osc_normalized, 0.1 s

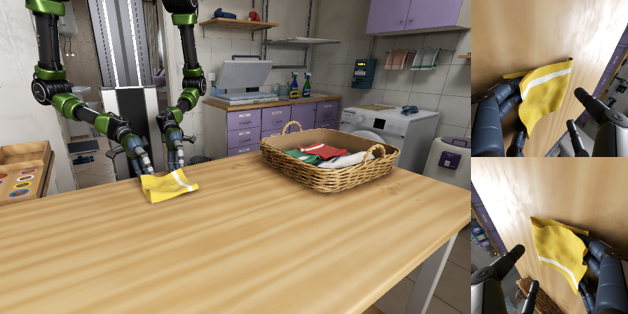R 447 -61 926, 67 19 -72, -73 0 -68, 77, tips 0 -48 145, 12 44 147, -12 48 147. L 436 39 925, 67 -16 -72, 73 0 68, 76, tips 0 48 145, 12 -44 146, -12 -47 147. Base. Camera 1187 -195 1263, -79 49 -36, 53 85 0

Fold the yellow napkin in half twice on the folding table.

[-0.006, 0.001, 0.003, 0.002, 0.014, 0.000, -0.42, 0.000, 0.000, 0.000, 0.000, 0.007, 0.001, 0.000, 0.000, 0.000, -0.007, -0.001, 0.004, -0.005, 0.012, 0.000, -0.65, 0.000, 0.000, 0.000, 0.000, 0.000, 0.000, 0.000, 0.000, 0.000, 0.000, 0.000, 0.000]
